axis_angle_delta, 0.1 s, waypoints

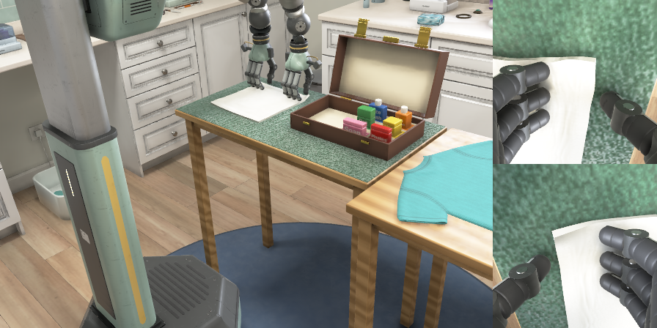R 630 -104 820, -1 0 -100, -100 0 1, 42, tips 0 -30 145, 23 29 147, 0 29 147, -23 29 147. L 631 74 820, -1 0 -100, 100 -1 -1, 42, tips 0 31 145, 23 -29 147, 0 -29 147, -23 -29 147. Base. Camera -583 -1195 1462, 57 66 -49, 73 -68 -8

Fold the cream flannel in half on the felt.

right position: -0.7 0.1 -0.3; rotation: 0.43 0.38 0.82 0.6; gripper: 2.3; thumb: 0.0 1.1 0.0; index: 0.0 -0.9 0.0; middle: 0.0 -0.9 0.0; ring: 0.0 -0.9 0.0
left position: -0.7 0.1 -0.5; rotation: 0.20 0.32 0.93 0.6; gripper: 2.5; thumb: 0.0 -0.9 0.0; index: 0.0 0.8 0.0; middle: 0.0 0.9 0.0; ring: 0.0 0.9 0.0
base: 0.0 0.0 0.0
